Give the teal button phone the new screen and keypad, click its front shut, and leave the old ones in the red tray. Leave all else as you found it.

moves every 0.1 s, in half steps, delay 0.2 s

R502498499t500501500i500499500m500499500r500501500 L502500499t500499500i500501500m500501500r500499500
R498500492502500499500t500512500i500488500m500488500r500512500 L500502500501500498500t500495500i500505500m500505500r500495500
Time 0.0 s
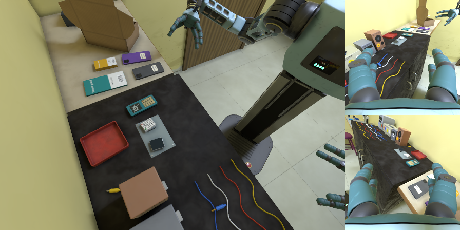C561 R521614406476523406407467515112t519434631i519566631m481566631r481434631e604625436 L601603265413520544547510588112t519566631i519434631m481434631r481566631e700634278

R491504480505502497500 L500506500506498492500t500495500i500505500m500505500r500495500
R478508456509506494500t500511499i500489499m500489499r500511499 L497514503512494482500t500495500i500505500m500505500r500495500
R468514432514508490500t500511499i500490499m500490499r500510499 L495524503518492475500t500495500i500505500m500505500r500495500
R461518415518510489500t500512500i500489500m500489500r500511500 L491530504522488467500t500495500i500505500m500505500r500495500
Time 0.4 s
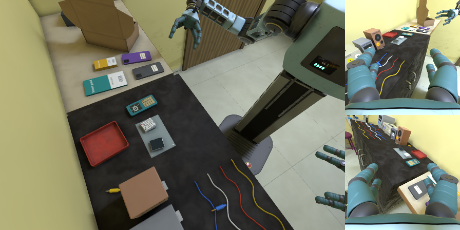C561 R521614404476524406407467515097t519444632i519557632m481557632r481443632e603625436 L601603265413521544547508588108t519562631i519438631m481438631r481562631e700634278

R459520405520510489500t500511500i500488500m500488500r500512500 L491532504526488464500t500495500i500504500m500504500r500496500
R462520402520510489500t500506500i500495500m500495500r500505500 L491530504525486462500t500496500i500504500m500504500r500496500
R465520400518510489500t500503500i500495500m500495500r500505500 L491530504525484462500t500496500i500504500m500504500r500496500
R471520398518512489500t500504500i500494500m500494500r500506500 L491530504523482463500t500496500i500504500m500504500r500496500
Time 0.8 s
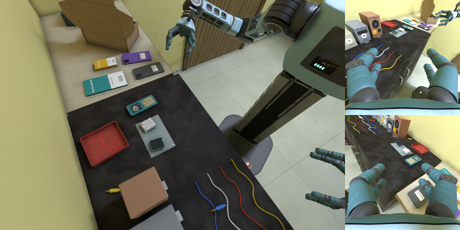C561 R513618389473536410405472517068t519459631i519543631m481543631r481457631e600625436 L599609266415532542540487591094t519555631i519444631m481444631r481556631e701633276

R477520396517512487500t500512499i500481498m500481498r500519498 L489530507523480463500t500496500i500504500m500504500r500496500e486492487
R483520395518510489500t500505500i500493500m500493500r500507500 L489528507521480463500t500496500i500504500m500504500r500496500
R487520396516510490500t500496500i500504500m500504500r500496500e443478511 L489526507522478465500t500496500i500504500m500504500r500496500
R491518395516510490500 L489524507520478466500t500495500i500504500m500504500r500496500
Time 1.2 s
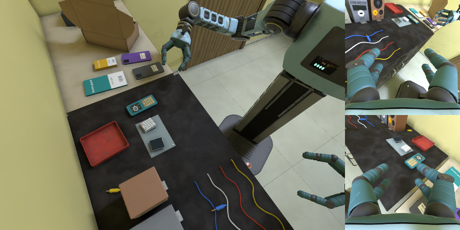C561 R508622372471547417405477520048t519467631i519532631m481532631r481468631e594623437 L597615266420545539525466591085t519550631i519449631m481449631r481551631e700631273

R497516393516510490500i500506500m500506500r500494500 L490524509518476466500t500495500i500504500m500504500r500496500
R502512392516508490500 L490522509517474464500t500495500i500504500m500504500r500496500
R509512392516508490500 L489522511516472465500t500495500i500504500m500504500r500496500
R515510393516508490500 L489520511516470467500t500495500i500505500m500505500r500495500
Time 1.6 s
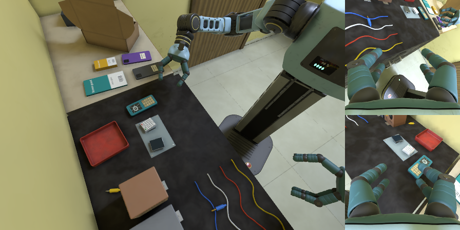C561 R506626356471556422404481523060t519461631i519538631m481538631r481462631e583619438 L595619267425555535507454588076t519545631i519452631m481452631r481548631e697630270

R519510392516510490500 L487520512514470467500t500495500i500505500m500505500r500495500
R525508392516510490500 L487518514512468468500t500495500i500505500m500505500r500495500
R530506393516508490500 L485516514510468468500t500495500i500505500m500505500r500495500e458496497
R535504398516508490500 L484514517507466471500t500495500i500505500m500505500r500495500
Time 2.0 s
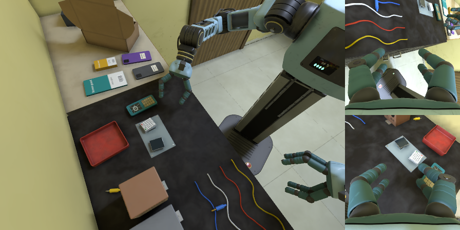C561 R508628335471566431405486526061t519461631i519539631m481539631r481461631e567614435 L592623269433569528479446582064t519538631i519458631m481458631r481542631e692628268

R537502405516508490500e398420436 L484512519505466472500t500495500i500505500m500505500r500495500
R539502411516510490500e420464418 L485510521502464475500t500495500i500505500m500505500r500495500
R541502413516510490500e447524392 L485508521498462476500t500495500i500505500m500505500r500495500
R548500409515510488500e467562368 L483508523494462477500t500495500i500505500m500505500r500495500
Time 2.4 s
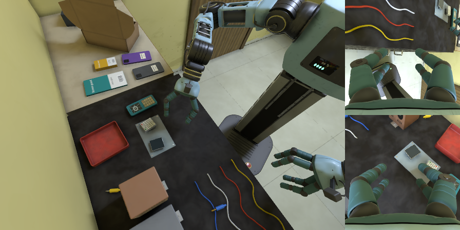C561 R512630320472573438405489529061t519461631i519539631m481539631r481461631e548602426 L589626271440578520457448574053t519533631i519463631m481463631r481537631e685627268

R559498404517508487500 L480506528491460480500t500495500i500505500m500505500r500495500e453474486
R565496402517508487500 L480504528487460483500t500495500i500505500m500505500r500495500e456458472
R568496405519508487500 L483504529482460486500t500494500i500505500m500505500r500495500e456448466
R572496411519510487500 L485502529477462490500t500495500i500505500m500505500r500495500e453446469
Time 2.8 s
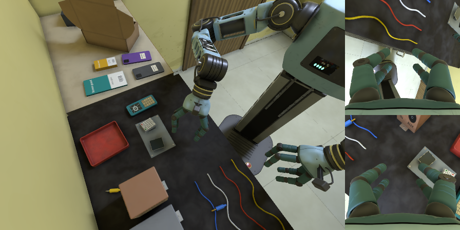C561 R520631305474581447406492534061t519461631i519539631m481539631r481461631e541608407 L586628275449586505435458563042t519526631i519468631m481468631r481532631e676625268

R573498417519510487500 L487502528471466493500t500494500i500506500m500506500r500494500e450442474
R576498420519512487500 L488502526466470497500t500494500i500506500m500506500r500494500e449440478
R579500421521512486500 L491504521463474500500t500494500i500506500m500506500r500494500e452440482
R582500425521512486500 L496506516461478502500t500494500i500506500m500506500r500494500e454438483
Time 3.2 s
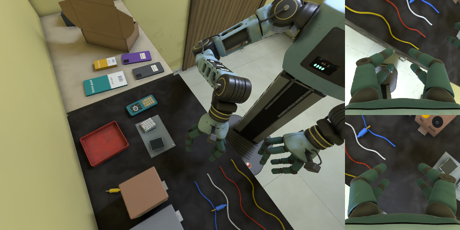C561 R533631287479589460408496540061t519461631i519539631m481539631r481461631e541613382 L583629280458588479418472549027t519518631i519475631m481475631r481525631e668616262

R584500426523510486500 L501506510458482505500t500494500i500506500m500506500r500494500e455436487
R587502430521510486500 L502506501456486505500t500494500i500506500m500506500r500494500e460432488
R590502433523512486500 L505506495456490505500t500494500i500506500m500506500r500494500e463432491
R591504437523512484500 L507506486456492505500t500494500i500506500m500506500r500494500e465428493
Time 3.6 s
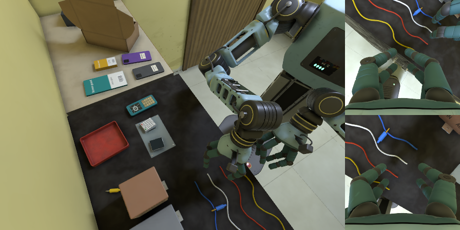C561 R544631276484595472411498545062t519461631i519539631m481539631r481461631e547612360 L582630281461581456412481544014t519512631i519481631m481481631r481519631e660606259

R591506439523512484500 L509504479455494503500i500506500m500506500r500494500e469430494
R590506441521512484500 L513502470455496503500i500506500m500506500r500494500e471432499
R587508446519512487500 L514500465457498503500i500506500m500506500r500494500e477436500
R577506455517510487500 L514498465461500502500i500506500m500506500r500494500e484446500
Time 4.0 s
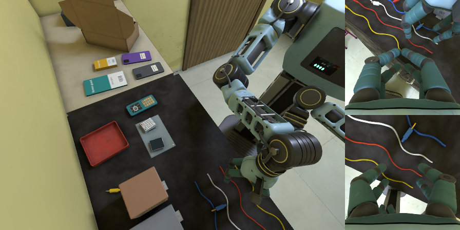C561 R561633263492599489414499552062t519461631i519539631m481539631r481461631e557607342 L583631278461562432410491543000t519504631i519489631m481489631r481511631e654594258

R560504468512508491500 L511498472471500501500t500493496i500511495m500510495r500490495e488458501
R539502482507504494500 L506498484482500501500t500496498i500505497m500504498r500496498e490472503
L502498493
Li500506497m500504498r500496498
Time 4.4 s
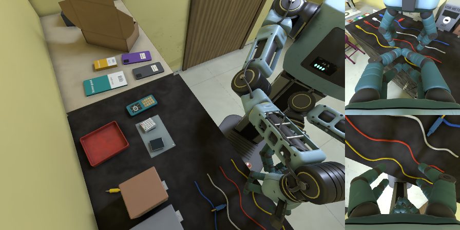C561 R574634256499600500418499557062t519461631i519539631m481539631r481461631e568600331 L584630272461546420410498544000t519504631i519492632m481494631r481506631e650584258

hold
Li500506498
hold
Lt500498498
hold
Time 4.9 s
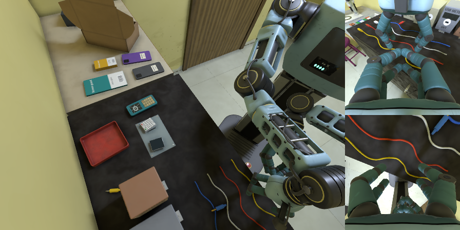C561 R575634255500600500418500557062t519461631i519539631m481539631r481461631e570599329 L584630272461544419410500543000t519504631i519492631m481494631r481506631e650582258

R503498505 L503498503i500505497
Lt500497499i500505498m500504498r500496498
Lt500497499i500504498
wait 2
B501498498
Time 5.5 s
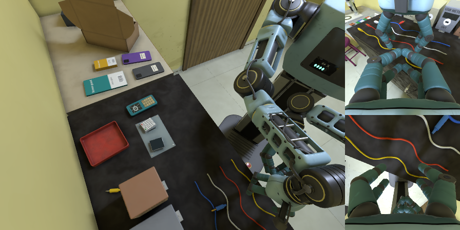C561 R575634256500600500418500557062t519461631i519539631m481539631r481461631e570599329 L585630272461544419410500543000t519505631i519492631m481494631r481506631e650582258

Lt500498499 B502491493
Lm500503498r500497498 B505480485
B508468477
Li500504498 B511457469
B513448462
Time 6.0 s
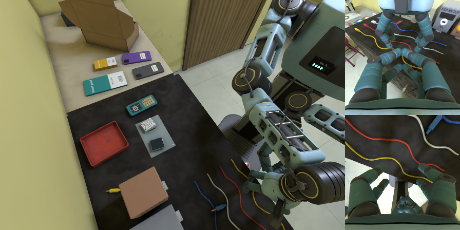C561 R573634257499600500418499558062t519461631i519539631m481539631r481461631e566599333 L582630273460544420411499545000t519505631i519492631m481494631r481506631e644582260

B514441457
R501498504 B514437454
B515434451
B515433450
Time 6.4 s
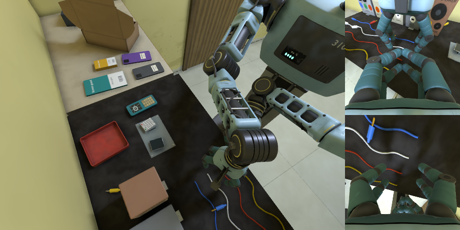C561 R545634274500600500424500565062t519461631i519539631m481539631r481461631e544600351 L556630289452544424415500553000t519505631i519492631m481493630r481507630e614582271

B515434451
B514437454
B513443458
B512451464
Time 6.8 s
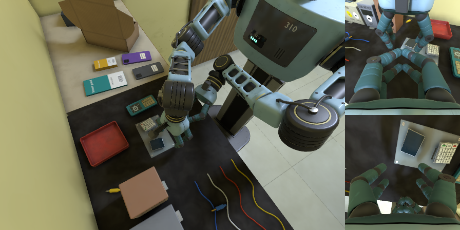C561 R504634308500600500435500576062t519461631i519539631m481539631r481461631e518599380 L517630321441544432425500566000t519505631i519492631m481493630r481507630e577582291

Lt500498499i500503498 B510460470
B508470478
L505500497500500500500 B505481486
hold
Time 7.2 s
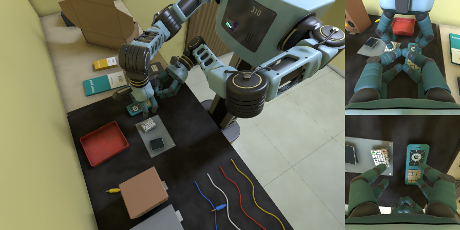C561 R481634332500600500443500582062t519461631i519539631m481539631r481461631e501600405 L496630344435544438431500573000t519505631i519492631m481493630r481507630e550582309

hold
hold
hold
hold
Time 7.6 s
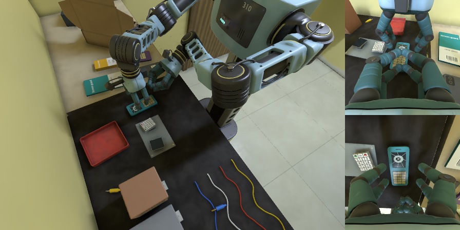C561 R474634341500600500446500584062t519461631i519539631m481539631r481461631e498599411 L489630353433544440434500575000t519505630i519492630m481493630r481507630e544582314

R499502504t500499500i500501500m500501500r500499500 L497500503
R501512502 L492504494e499488502
R503526497 L487510483e498476501
R503544497i500501500m500501500r500499500 L476518473e497468503
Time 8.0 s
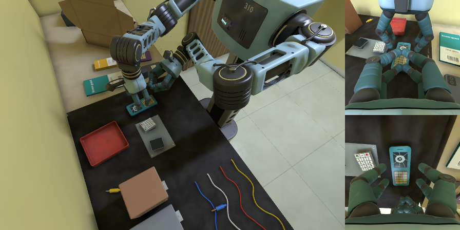C561 R474634340500600500446500584062t519461631i519539631m481539631r481461631e498599411 L489630352433544441434500575000t519505630i519492630m481493630r481507630e544582314

R501556498499500498500 L469524467e496466501
R500552500 L464530464e496470507
R500542500 L467534467e496478507
R502524501 L479534476e497492505
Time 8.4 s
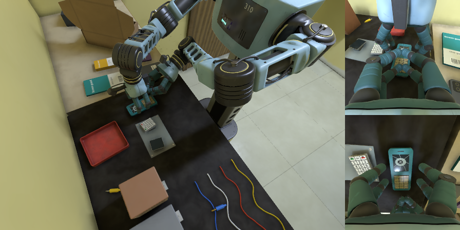C561 R474641340500600500446500584063t519460631i519539631m481539631r481461631e499602411 L486633348433544440434500575000t519505630i519492630m481493630r481507630e544578315

L491530490500500500500
L499520498
hold
Lr500497499
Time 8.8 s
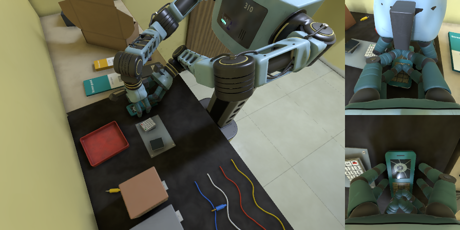C561 R474646340501600500446500584063t519460631i519540631m481540631r481460631e500603411 L481639343433544440434500575000t519505630i519492630m481493630r481507630e543576316

Lm500503499
hold
hold
hold
R500500500
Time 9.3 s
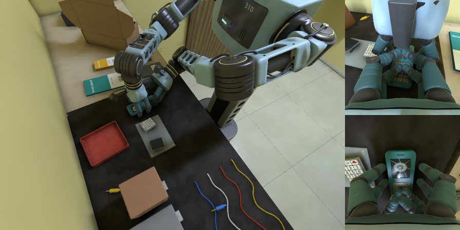C561 R474646340500600500446500584063t519460631i519540631m481540631r481460631e500603411 L481639343433543440434500575000t519505630i519492630m481493630r481506630e543576316

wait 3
Rt500505500i500495500m500495500r500505500
hold
Rt500505500i500495500m500495500r500505500
Rt500501500i500495500m500495500r500505500
Ri500495500m500495500r500500501
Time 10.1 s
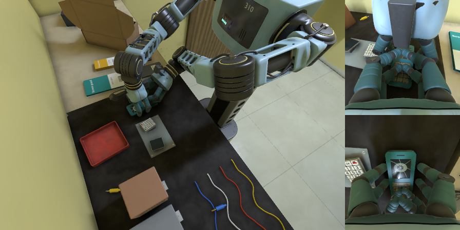C561 R474646340500600500446500584056t519464631i519536631m481536631r481464631e500603411 L481639343433543440434500575000t519505630i519492630m481493630r481506630e543576316

Ri500495500m500495500r500499500
Ri500495500m500495500
Ri500495500m500495500
Rt500507500i500491499m500491499r500510499
Rt500520496i500474492m500474492r500530493
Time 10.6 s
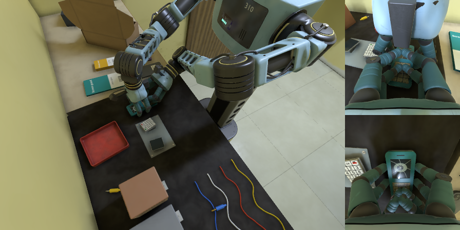C561 R474646340500600500446500584050t519464631i519530631m481530631r481463631e500603411 L481639343433543440434500575000t519505630i519492630m481493630r481506630e543576316

Rt500531490i500459480m500459480r500545482
Rt500533488i500455476m500455476r500548478
R500498500t500532489
R500494500r500546479 L502508501r500498499
R501492502 L502510501
R501488502 L502512501
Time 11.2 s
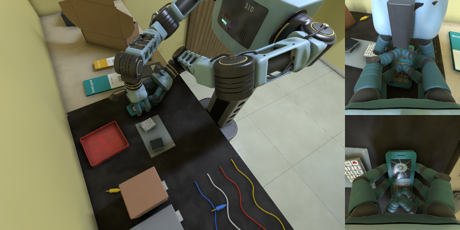C561 R474646339500600500446500584046t519467630i519529631m481529631r481467631e500603411 L481639343433543440434500575000t519505630i519492630m481493630r481506630e543576316

R501488502 L502514501m500502499
R500490500
R500492500
L502516501
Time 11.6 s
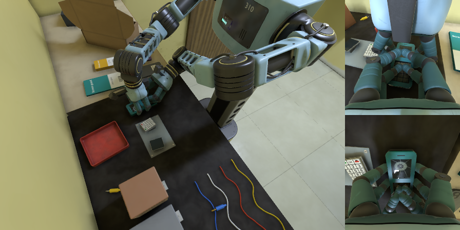C561 R474645340500600500446500584046t519467630i519529631m481529631r481467631e500603411 L481639343432543440434500575000t519505630i519492630m481494630r481507630e543576316

hold
hold
L505496503
L510476506e499470504
L528456513e500450506
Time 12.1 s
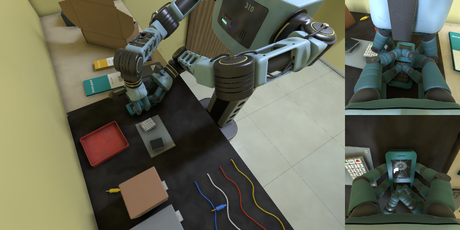C561 R474644340500600499446501584046t519467630i519529631m481529631r481467631e499603411 L481639343432543440434500575000t519505630i519492630m481493629r481506629e543576316

R502494501 L551444522t500499499e499434513
R505484505 L572448529e500430516
R505472503 L576458530m500503499r500497499e497434530
R503462503 L566472524e498438532
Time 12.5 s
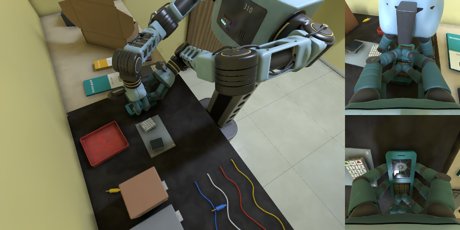C561 R474644339501600500446501584046t519467630i519529631m481529631r481467631e499602411 L484634345433544441434500575000t519505630i519492630m481493630r481507630e543569317

R501462502 L550480518e498450532
R501472502 L530488511e499468521
hold
hold
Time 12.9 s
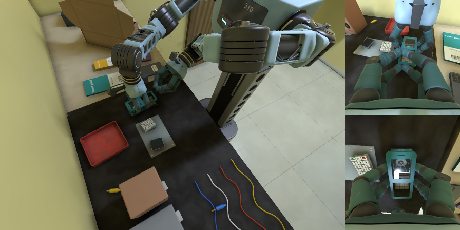C561 R474638339500600500446501584046t519467630i519529631m481529631r481467631e499600410 L496629349432544441434500575000t519505630i519492630m481493630r481506630e543559322

L502500501
hold
Li500503499
Lt500507503i500495503m500494503r500506503
Lt500525506i500477506m500477506r500524506
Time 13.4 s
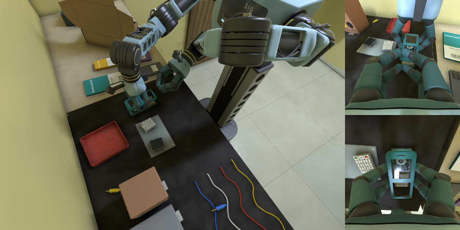C561 R474637339501600500446500584046t519467630i519529631m481529631r481467631e499600410 L497628349433544440434500575000t519505630i519492630m481493630r481506630e542557323

Lt500546505i500454504m500453504r500548504
Lt500547500i500455501m500456501r500545501
Lt500529497i500464496m500465496r500539495
Lt500519495i500478495m500478495r500522495
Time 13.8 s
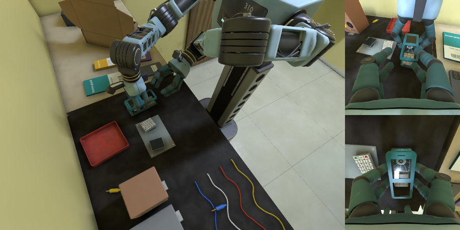C561 R474637339501600500446500584046t519467630i519529631m481529631r481467631e499600410 L497628349433544440434500575043t519531637i519471636m481472636r481528636e542557323

Li500488496
hold
R499498504 Lt500495499i500505499m500504499r500495499
R489496521 Lt500488499i500512499m500511499r500488499
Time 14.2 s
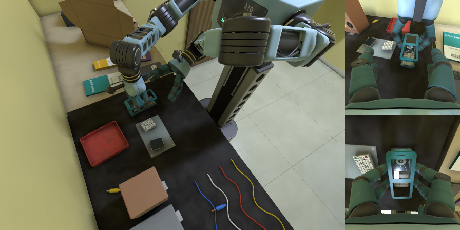C561 R474637339501600500446500584046t519467630i519529631m481529631r481467631e499600410 L497628349433544440434500575112t519566632i519434632m481436632r481565632e542557323

R476494543499500502500 Lm500511499
R461492570496500507500 Lt500490499i500510499m500511499r500489499
R449488588493498512500 Lt500488500i500511500m500512500r500488500
R451488598487498520500e455536613 Lt500488494i500512495m500513493r500487494
